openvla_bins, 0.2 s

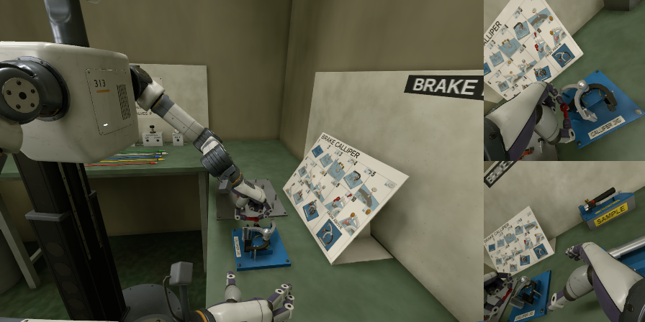R 32 247 432, 24 1 97, 96 12 -24, 96, tips 15 -12 123, 21 106 124, 4 106 125, -13 107 122, -28 104 102. L 32 183 664, -2 93 38, -99 2 -12, 20, tips 17 -22 107, 17 -71 108, 6 -45 63, -10 -42 56, -22 -42 51. Base. Camera 474, 2 -93 -37

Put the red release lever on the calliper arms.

128 128 128 128 128 128 255 128 128 128 128 128 128 128 128 128 128 128 128 128 128 128 129 127 128 127 131 120 14 128 128 128 128 128 128 128 128 128 128 128 128 128 128 128 128 128 128
